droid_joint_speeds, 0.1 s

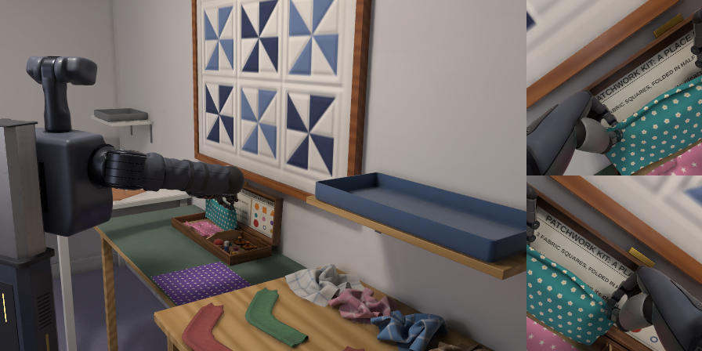R joints 76 31 -99 88 8 -74 106, 706 -182 130, 49 -12 -86, 79 -37 50, 0, tips 15 39 123, 17 52 124, 6 45 63, -10 43 56, -22 42 51. L joints 68 2 -62 30 100 -23 -43, 800 -23 130, 35 -38 -86, -71 50 -50, 0, tips 15 -41 123, 16 -55 125, 6 -45 63, -10 -43 56, -22 -42 51. Torso joints 631. Base. Camera -956 -1141 705, 87 43 -23, 44 -90 1

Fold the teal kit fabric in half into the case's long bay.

[-0.07, 0.04, -0.01, 0.19, -0.14, -0.16, 0.09, 1.00, 0.000, 0.000, 0.000, 0.000, 0.000, 0.000, 0.000, 0.000, 0.000, 0.000, 0.000, 0.000, 0.000, 0.000, 0.000, -0.10, 0.28, -0.28, 0.53, -0.28, 0.16, 0.59, 1.00, 0.000, 0.000, 0.000, 0.000, 0.000, 0.000, 0.000, 0.000, 0.000, 0.000, 0.000, 0.000, 0.000, 0.000, 0.000, 0.000, 0.000, 0.000, 0.00]
